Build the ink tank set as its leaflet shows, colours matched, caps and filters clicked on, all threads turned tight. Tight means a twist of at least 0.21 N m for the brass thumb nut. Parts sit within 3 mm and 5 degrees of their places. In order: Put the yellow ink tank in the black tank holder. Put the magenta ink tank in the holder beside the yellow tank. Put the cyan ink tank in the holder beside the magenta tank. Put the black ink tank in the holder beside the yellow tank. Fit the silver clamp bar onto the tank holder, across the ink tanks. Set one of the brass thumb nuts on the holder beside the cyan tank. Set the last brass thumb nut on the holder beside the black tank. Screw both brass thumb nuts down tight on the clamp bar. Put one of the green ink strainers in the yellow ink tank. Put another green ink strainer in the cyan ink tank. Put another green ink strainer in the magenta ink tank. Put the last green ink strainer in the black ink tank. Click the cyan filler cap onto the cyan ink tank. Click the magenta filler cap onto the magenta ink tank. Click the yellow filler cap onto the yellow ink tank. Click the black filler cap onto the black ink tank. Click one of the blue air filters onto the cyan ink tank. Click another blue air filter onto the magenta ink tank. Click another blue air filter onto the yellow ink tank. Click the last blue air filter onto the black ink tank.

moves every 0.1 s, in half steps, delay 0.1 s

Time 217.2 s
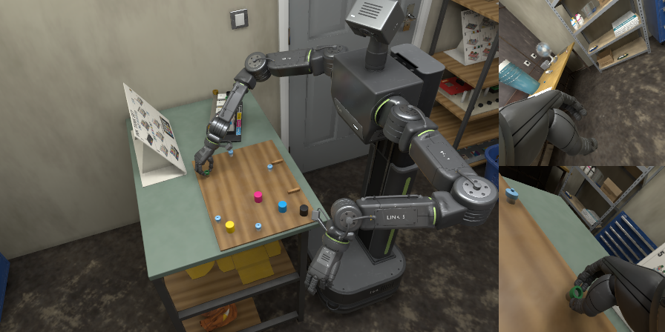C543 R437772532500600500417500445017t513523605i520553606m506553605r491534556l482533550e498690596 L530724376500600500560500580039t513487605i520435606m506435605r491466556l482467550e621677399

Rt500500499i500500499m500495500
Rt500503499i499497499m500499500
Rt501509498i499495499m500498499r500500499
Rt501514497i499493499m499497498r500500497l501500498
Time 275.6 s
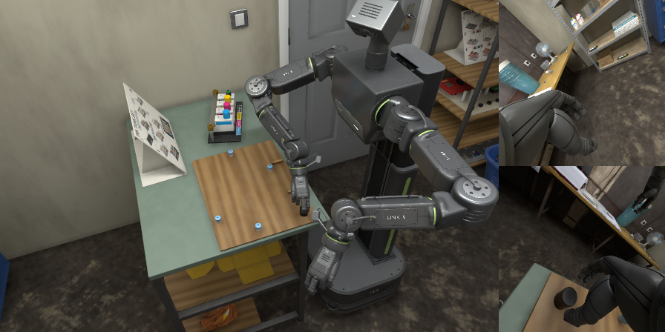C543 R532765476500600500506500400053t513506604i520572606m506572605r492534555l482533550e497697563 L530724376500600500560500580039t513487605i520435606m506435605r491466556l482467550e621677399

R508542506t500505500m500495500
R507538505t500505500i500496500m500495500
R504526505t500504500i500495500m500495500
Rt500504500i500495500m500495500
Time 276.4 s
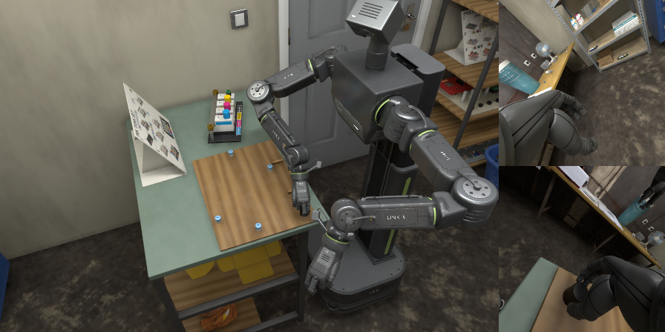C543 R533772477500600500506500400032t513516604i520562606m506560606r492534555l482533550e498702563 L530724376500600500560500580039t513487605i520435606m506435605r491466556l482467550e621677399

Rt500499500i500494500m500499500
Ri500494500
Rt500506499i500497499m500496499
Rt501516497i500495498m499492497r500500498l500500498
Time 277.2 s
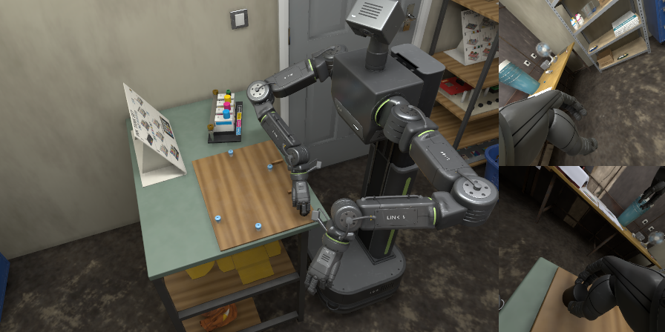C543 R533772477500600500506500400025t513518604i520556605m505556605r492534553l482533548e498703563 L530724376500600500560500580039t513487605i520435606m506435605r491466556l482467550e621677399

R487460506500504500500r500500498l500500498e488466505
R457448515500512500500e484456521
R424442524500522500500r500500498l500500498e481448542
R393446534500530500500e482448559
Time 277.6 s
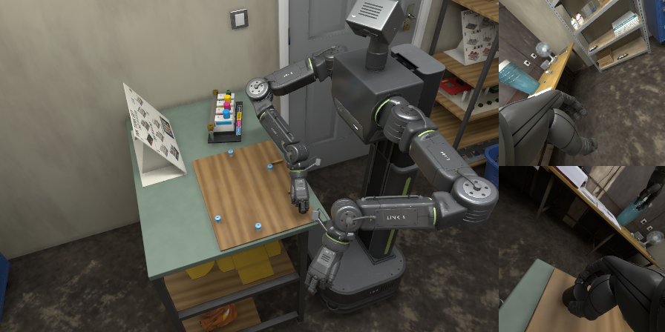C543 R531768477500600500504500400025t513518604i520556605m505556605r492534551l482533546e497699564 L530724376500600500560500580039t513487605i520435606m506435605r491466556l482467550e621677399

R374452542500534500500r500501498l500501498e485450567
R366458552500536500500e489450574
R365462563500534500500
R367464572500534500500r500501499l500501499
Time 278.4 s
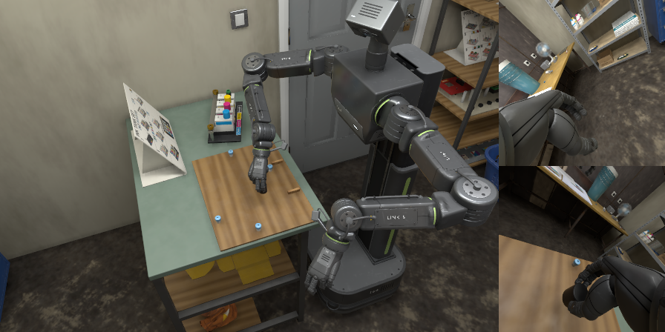C543 R493755494501600500471500404025t513518604i520556605m505556605r492535548l482535543e495685587 L530724376500600500560500580039t513487605i520435606m506435605r491466556l482467550e621677399

R401472616498526501500t502517496m500491497e525462589
R411474624498526501500t502516496e532468595
R418474630500526500500t501517496e538472596
R426476637500524500500t501516496m499492497e542480595
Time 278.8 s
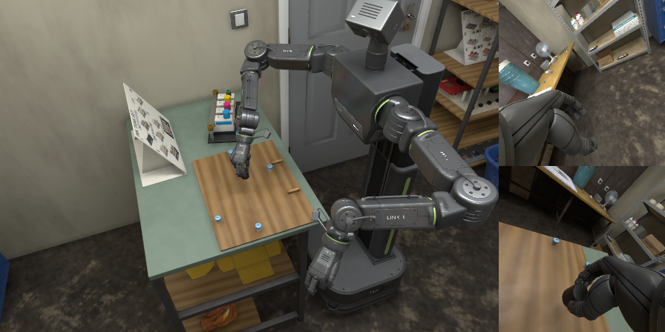C543 R477751510500600499458500409025t513518604i520556605m506556605r492536547l482535543e498679601 L530724376500600500560500580039t513487605i520435606m506435605r491466556l482467550e621677399

R433474639501524502500e553480591
R442476642501524502500t501518496i498492498m499491497e557486590
R448474644501524502500t502520494i498491497m500490496e562488587
R457476648502526499500t502522494i499490497m500489496e565490581
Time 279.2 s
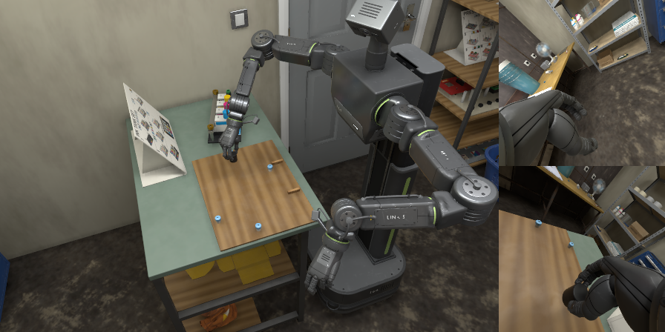C543 R466747531500600499446499416025t513518604i520556605m505556605r492536547l482535543e506676616 L530724376500600500560500580039t513487605i520435606m506435605r491466556l482467550e621677399

R464474650502526499500
R472474651502526499500i499490497
R480472652500526500500
R487472654500526500500
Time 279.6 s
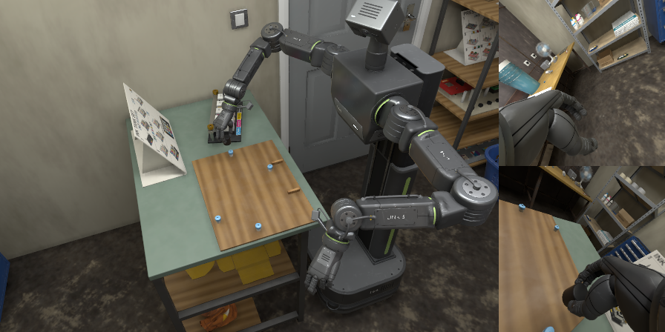C543 R460743554500600500435500424025t513519604i520555605m506556605r492536547l482535543e516675629 L530724376500600500560500580039t513487605i520435606m506435605r491466556l482467550e621677399

R495472653500528500500
R502472652502530499500
R510472653502530499500
R520476652502534499500
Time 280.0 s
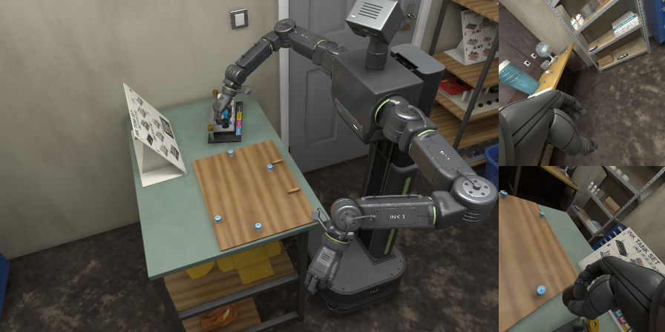C543 R458739577500600499425499434025t513519604i520556605m506556605r492536547l482535543e530677640 L530724376500600500560500580039t513487605i520435606m506435605r491466556l482467550e621677399

R530482652502536499500
R539490650502540499500
R542496650502542499500e601526528
R536498650501544502500
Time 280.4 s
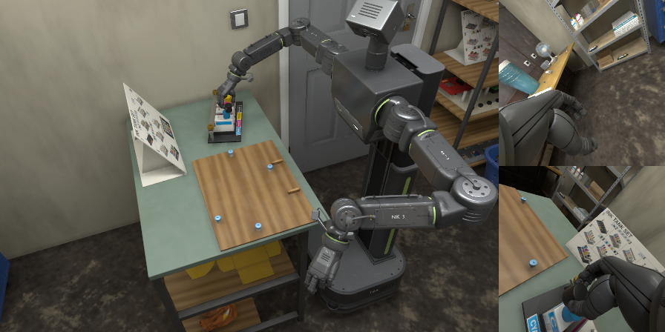C543 R461736600500600499414500449025t513519604i520556605m506556605r492536547l482535543e546680647 L530724377500600500560500580039t513487605i520435606m506435605r491466556l482467550e621677399

R523500653501544502500
R499500649500542500500
R475500648502542499500
R457500642502540499500
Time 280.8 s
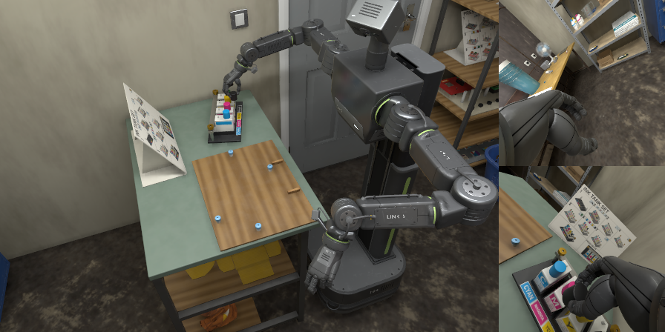C543 R465736623500600499405499470025t513519604i520556605m506556605r492536547l482535543e559683650 L530724377500600500560500580039t513487605i520435606m506435605r491466556l482467550e621677399

R449504636503536500500
R457518608503528500500
R469532578503520500500
R483530545
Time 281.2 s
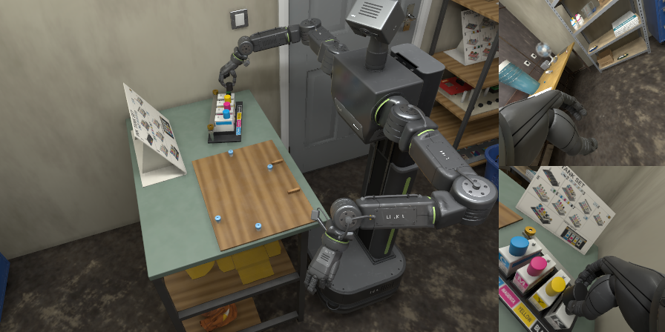C543 R459737644501600499401500488025t513519604i520556605m506556605r492536547l482535543e555682649 L530724377500600500560500580039t513487605i520435606m506435605r491466556l482467550e621677399

hold
R495508507501504502500
R498502501501502502500t501515496i499493498m500491497
hold
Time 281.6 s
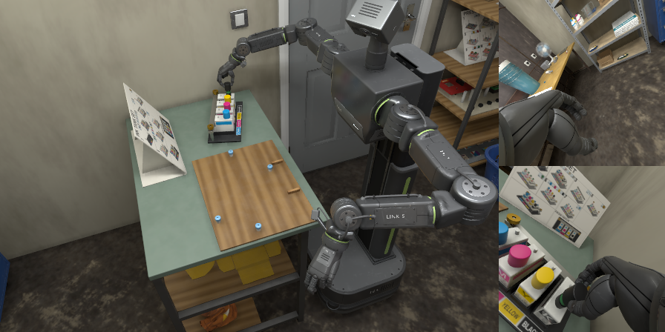C543 R456741650501600499400501493025t513519604i520556605m506556605r492536547l482535543e552681648 L530724377500600500560500580039t513487605i520435606m506435605r491466556l482467550e621677399

hold
Rt501516496m499492497
hold
R503498497
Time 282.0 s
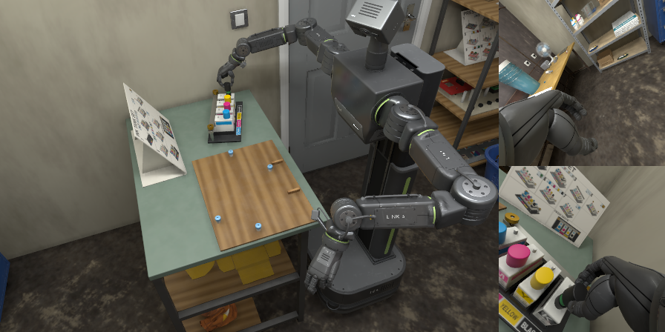C543 R456741650500600500400500494025t513518604i520556605m506556605r492536547l482535543e552681648 L530724377500600500560500580039t513487605i520435606m506435605r491466556l482467550e621677399

R502498496
hold
hold
hold
hold
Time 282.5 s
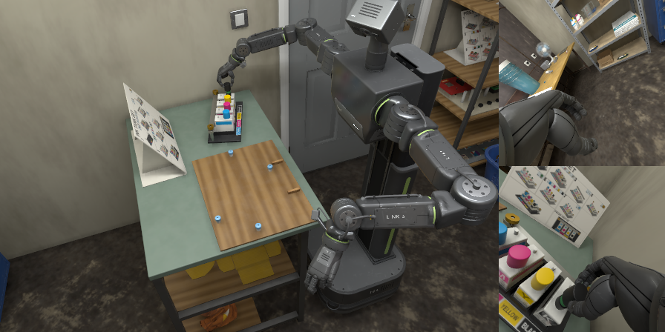C543 R456741649500600500400500494025t513518604i520556605m505556605r492536547l482535543e552681648 L530724377500600500560500580039t513487605i520435606m506435605r491466556l482467550e621677399

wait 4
R506502501
R506504501
R507512502
R504518502
R503522500
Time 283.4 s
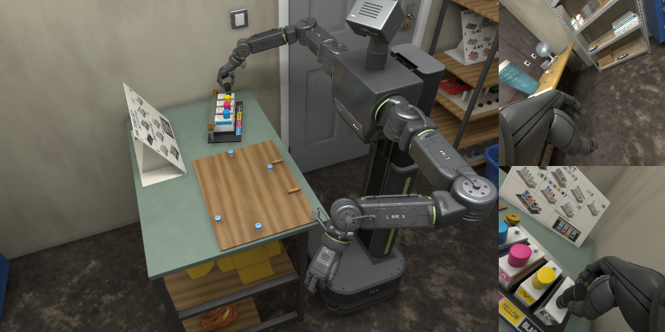C543 R456742649500600500400500494025t513518604i520556605m505556605r492536547l482535543e552681648 L530724377500600500560500580039t513487605i520435606m506435605r491466556l482467550e621677399

R503520500
R501516502
R503510500
R503506500
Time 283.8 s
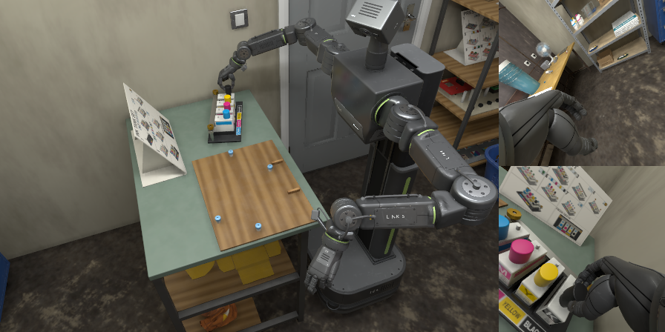C543 R457745649500600500400500494025t513518604i520556605m505556605r492536547l482535543e551681648 L530724377500600500560500580039t513487605i520435606m506435605r491466556l482467550e621677399

R502502499
hold
hold
R502506499
R503514500
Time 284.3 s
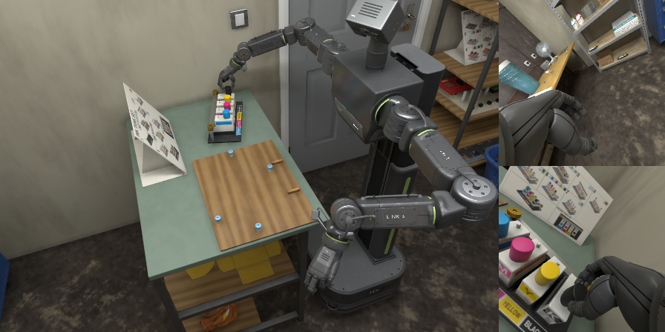C543 R457746649500600500400500494025t513518604i520556605m505556605r492536547l482535543e551681648 L530724377500600500560500580039t513487605i520435606m506435605r491466556l482467550e621677399

R503522500
R503524500
R503522500
R503516500
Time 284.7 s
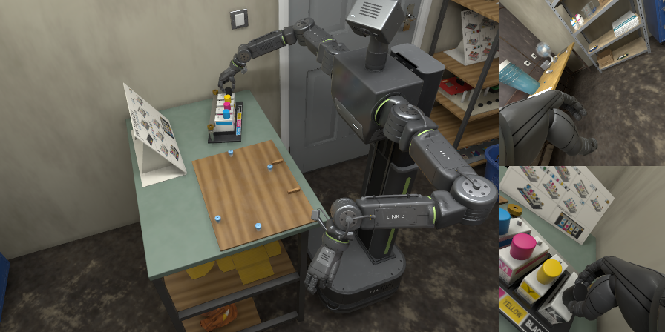C543 R457749649500600500400500494025t513518604i520556605m505556605r492536547l482535543e550681648 L530724377500600500560500580039t513487605i520435606m506435605r491466556l482467550e621677399

R503514500t502517496i498493498m500491497
R501512502t502519495i498492498m500490497
R503506503t502521494i498491498m500489496
R503498503t502522494
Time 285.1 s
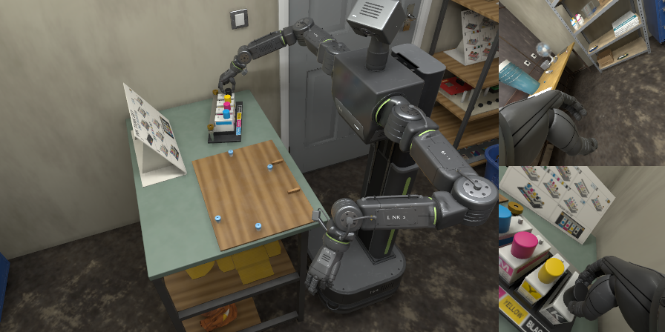C543 R457750649500600500400500494025t513518604i519555605m506556605r492536547l482535543e549681648 L530724376500600500560500580039t513487605i520435606m506435605r491466556l482467550e621677399

R503490503m499489496
R501486502e506508501
R501486502
Rt502520494m500490496
